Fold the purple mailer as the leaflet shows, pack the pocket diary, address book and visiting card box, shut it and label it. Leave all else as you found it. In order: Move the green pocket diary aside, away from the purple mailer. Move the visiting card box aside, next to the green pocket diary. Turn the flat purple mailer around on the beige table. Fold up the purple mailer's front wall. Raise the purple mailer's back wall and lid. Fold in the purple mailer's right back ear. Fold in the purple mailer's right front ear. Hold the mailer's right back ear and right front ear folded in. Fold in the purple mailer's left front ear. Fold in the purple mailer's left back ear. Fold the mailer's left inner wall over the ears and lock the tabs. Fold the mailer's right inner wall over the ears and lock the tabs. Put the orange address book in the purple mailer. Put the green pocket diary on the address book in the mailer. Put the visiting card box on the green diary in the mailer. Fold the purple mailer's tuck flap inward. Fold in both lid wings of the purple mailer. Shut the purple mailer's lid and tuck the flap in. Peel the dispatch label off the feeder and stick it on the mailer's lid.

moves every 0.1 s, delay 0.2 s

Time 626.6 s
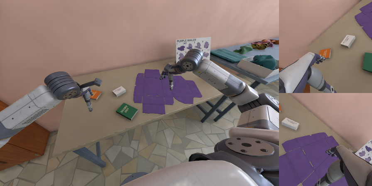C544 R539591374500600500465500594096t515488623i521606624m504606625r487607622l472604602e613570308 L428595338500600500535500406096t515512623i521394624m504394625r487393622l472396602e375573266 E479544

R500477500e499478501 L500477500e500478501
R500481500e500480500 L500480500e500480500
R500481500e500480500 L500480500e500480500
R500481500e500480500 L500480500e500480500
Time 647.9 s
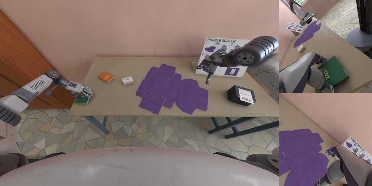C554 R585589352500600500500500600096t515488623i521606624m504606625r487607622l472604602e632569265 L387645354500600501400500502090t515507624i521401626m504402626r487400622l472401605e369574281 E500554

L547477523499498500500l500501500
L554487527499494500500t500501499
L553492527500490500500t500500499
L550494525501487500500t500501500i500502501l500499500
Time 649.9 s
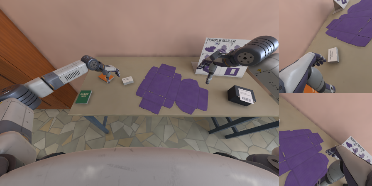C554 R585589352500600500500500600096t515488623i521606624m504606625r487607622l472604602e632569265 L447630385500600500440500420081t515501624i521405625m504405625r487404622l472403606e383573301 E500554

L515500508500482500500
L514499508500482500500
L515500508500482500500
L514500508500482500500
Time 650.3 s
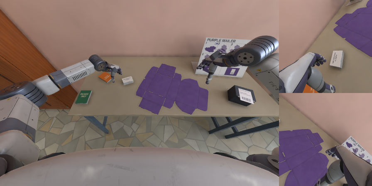C554 R585589352500600500500500600096t515488623i521606624m504606625r487607622l472604602e632569265 L453629388500600500461500408081t515501624i521405625m504405625r487404622l472403606e389574305 E500554

L514500508500482500500
L514500508500482500500
L514500508500482500500
L514500508500482500500
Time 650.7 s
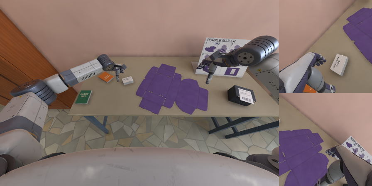C554 R585589352500600500500500600096t515488623i521606624m504606625r487607622l472604602e632569265 L458629391500600500485500401081t515501624i521405625m504405625r487404622l472403606e396576309 E500554

L515500507500482500500
L515500508500482501500
L514500508500483501500e527500512
L512499507500484500500e524498511
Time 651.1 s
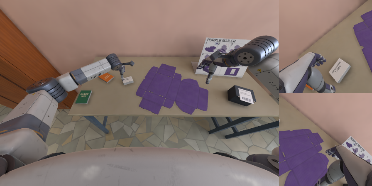C554 R585589352500600500500500600096t515488623i521606624m504606625r487607622l472604602e632569265 L464629394500600500509500400081t515501624i521405625m504405625r487404622l472403606e405578314 E500554

L511500506501486500500
L510500505500488500500
L508500505500490501500
L505500503500494500500
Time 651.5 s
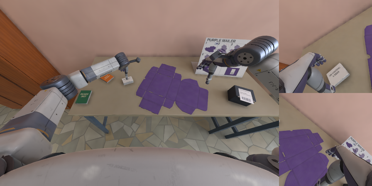C554 R585589352500600500500500600096t515488623i521606624m504606625r487607622l472604602e632569265 L469629397500600500530500405081t515501624i521405625m504405625r487404622l472403606e414577318 E500554

hold
hold
L500500500
hold
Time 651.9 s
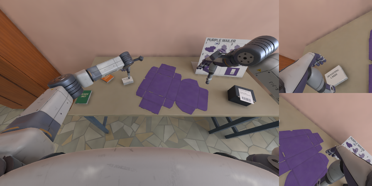C554 R585589352500600500500500600096t515488623i521606624m504606625r487607622l472604602e632569265 L470629398500600500537500407081t515501624i521405625m504405625r487404622l472403606e417577319 E500554

L500505501
L499515501
L499525500
L499531500
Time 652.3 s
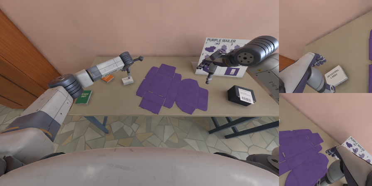C554 R585589352500600500500500600096t515488623i521606624m504606625r487607622l472604602e632569265 L470630398500600500537500407081t515501624i521405625m504405625r487404622l472403606e418578318 E500554

L499531501
L499528501
L500523500e505506498
L500520499
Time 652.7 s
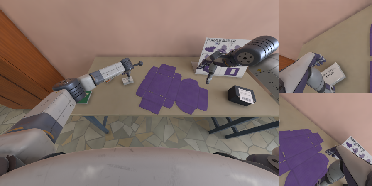C554 R585589352500600500500500600096t515488623i521606624m504606625r487607622l472604602e632569265 L470642399500600500537500407081t515501624i521405625m504405625r487404622l472403606e420584317 E500554

L500515500
hold
hold
hold
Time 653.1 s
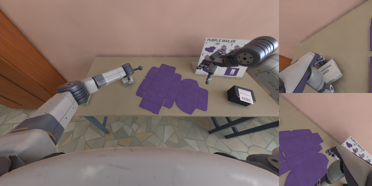C554 R585590352500600500500500600096t515488623i521606624m504606625r487607622l472604602e632569265 L470649399500600500537500407081t515501624i521405625m504405625r487404622l472403606e421586316 E500554

Lt500495500i500506500m500505500r500504500l500501500
L500500500
Li500506500m500505500r500504500l500504502
Lt500496500i500506500m500505500r500505500l500513503
Lt500495500i500506500m500505500
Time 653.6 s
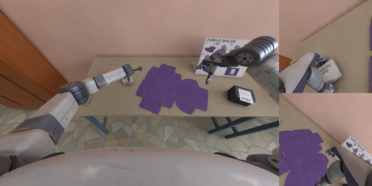C554 R585590352500600500500500600096t515488623i521606624m504606625r487607622l472604602e632569265 L470650399500600500537500407072t515497624i521410625m504410625r488408622l472404606e421586316 E500554

Li500506500m500505500r500505500l500508501
Lt500496500i500506500m500505500r500505500l500504500
Lt500496500i500505500m500505500r500505500l500505500
Lt500496500i500505500m500505500r500505500
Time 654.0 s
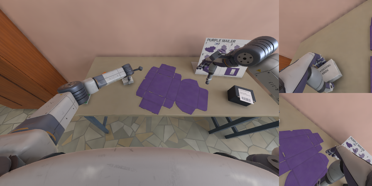C554 R585590352500600500500500600096t515488623i521606624m504606625r487607622l472604602e632569265 L470650399500600500537500407061t515492624i521417625m504415625r488413622l472417609e421586316 E500554

Lt499500500i500501500m500505500r500505500l500504500
Lt500501500m500505500r500505500l500505500
Lt500498500i500501500m500499500r500507500l500502500
Lt500491500i500503500m500499500r500505500l500499500
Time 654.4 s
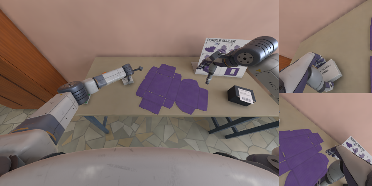C554 R585590352500600500500500600096t515488623i521606624m504606625r487607622l472604602e632569265 L470650399500600500537500407056t515492624i521420625m504421625r488420622l472422609e421586316 E500554

Lt500486500i500505500m500500499l500499500
Lt500487499i500506499m500503499l500501500
Lt500487499i500507500r500503499l500501500
Li500507499m500503500
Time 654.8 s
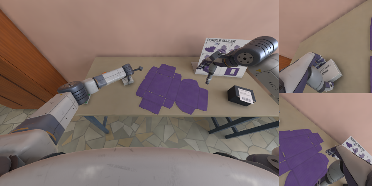C554 R585590352500600500500500600096t515488623i521606624m504606625r487607622l472604602e632569265 L470650399500600500537500407054t516490625i521421625m504421625r487423622l472423609e421586316 E500554

Lt499488499
Li500507499
hold
L500494500
L500483500
L493474499500502500500
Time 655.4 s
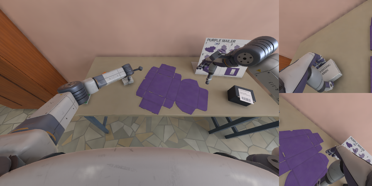C554 R585590352500600500500500600096t515488623i521606624m504606625r487607622l472604602e632569265 L470650398500600500537500407054t516490625i521421625m504421625r487423622l472423609e421585316 E500554

L481471498500506500500
L466476496500511500500
L455483495500515500500e450488485
L448491493500517500500e448488481
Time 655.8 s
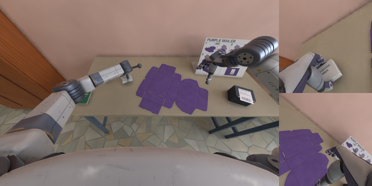C554 R585590352500600500500500600096t515488623i521606624m504606625r487607622l472604602e631569265 L465640398500600500532500405054t516490625i521421625m504422625r487423622l472423609e411582315 E500554

L447496493500517500500e451489477
L447499493500517500500e456491475
L447500493500517500500e460490475
L447500493500517500500
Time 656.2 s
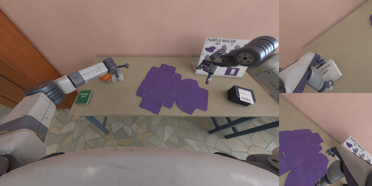C554 R585589352500600500500500600096t515488623i521606624m504606625r487607622l472604602e632569265 L446637395500600500510500400054t516490625i521421625m504422625r487423622l472423609e392577306 E500554

L447499494500517500500
L447499494500517500500
L447500493500517500500
L448500493500516500500
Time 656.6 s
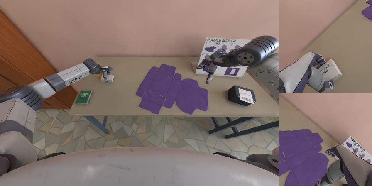C554 R585589352500600500500500600096t515488623i521606624m504606625r487607622l472604602e632569265 L425637393500600500487500401054t516490625i521421625m504422625r487423622l472423609e380573297 E500554

L451500494500515500500
L456502495500515500500
L460505495500514500500
L463511495500512500500
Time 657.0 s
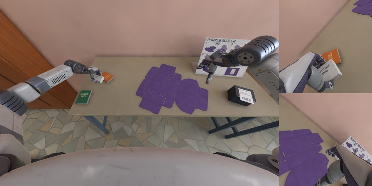C554 R585589352500600500500500600096t515488623i521606624m504606625r487607622l472604602e632569265 L405637390500600500466500406054t516490625i521421625m504422625r487423622l472423609e374572290 E500554

L466516495500511500500t498488499
L475518497500509500500
L487518498
L496517500
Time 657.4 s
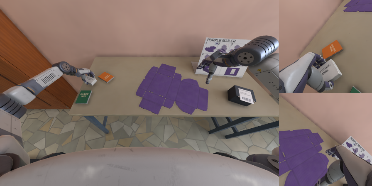C554 R585589352500600500500500600096t515488623i521606624m504606625r487607622l472604602e632569265 L391641388500600500451501413054t515490625i521421625m504422625r487423622l472423609e374575289 E500554

L500516500e505504504
L500512500500500501500
L499506500
L500502500
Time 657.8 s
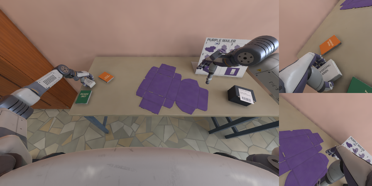C554 R585589352500600500500500600096t515488623i521606624m504606625r487607622l472604602e632569265 L389648388500600500449500414054t515490625i521421625m504422625r487423622l472423609e376578291 E500554

hold
hold
Lt500494500i500503500m500501500r500501500
Lt501500500i500500501m500501500r500501500
Lt500502500i500498500m500498500r500498500l500498500
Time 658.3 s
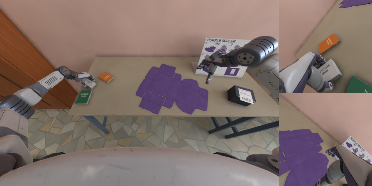C554 R585590352500600500500500600096t515488623i521606624m504606625r487607622l472604602e632569265 L388650388500600500449500414054t515490625i521421625m504421625r487423622l472423609e377578291 E500554

Lt500504500i500496500m500495500r500496500l500495500
Lt499509500i500488499m500487500r500486500l500487500
Lt499511500i500485500m500485500r500483500l500482497
Lt500507500i500489500m500489500
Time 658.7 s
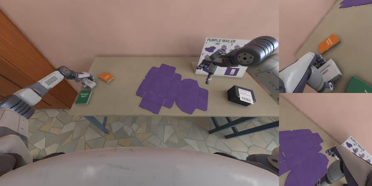C554 R585590352500600500500500600096t515488623i521606624m504606625r487607622l472604602e632569265 L389649388500600500449500414065t515495625i521416626m504416625r487417622l472417610e377578291 E500554

Lt500502500
hold
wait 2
R498501500500500502500
R494502500499500504500
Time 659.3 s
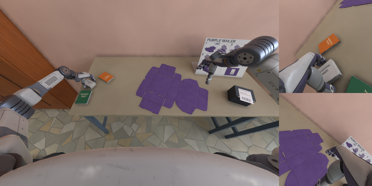C554 R585590352500600500500500600096t515488623i521606624m504606625r487607622l472604602e632569265 L389649388500600500449500414082t515502625i521405626m504405625r487404622l472403606e377578291 E500554

R490503500498500507500
R486504500497500510500e499501502
R482504501497500513500e500500501
R478504500496500517500e500501500
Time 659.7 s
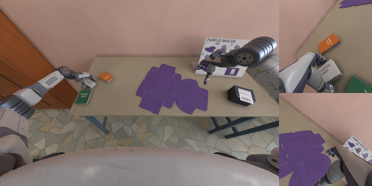C554 R581591352492600498499502600096t515488623i521606624m504606625r487607622l472604602e631570265 L389649388500600500449500414082t515502625i521405626m504405625r487404622l472403606e377578291 E500554

R474503500495501520500e499504501
R471501500493502523500e498504503
R469499501492503526500e498503503
R468495501491504529500e498503503
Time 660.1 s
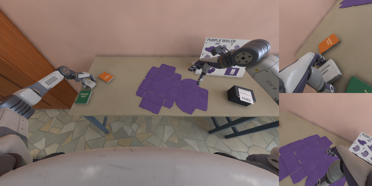C554 R571591352467594491499509600096t515488623i521606624m504606625r487607622l472604602e631571266 L389649388500600500449500414082t515502625i521405626m504405625r487404622l472403606e377578291 E500554

R468491502489506532500e499504501
R468486503488507535500e498505502
R469481506486509537500e498505502
R474477510484510538500e497505504
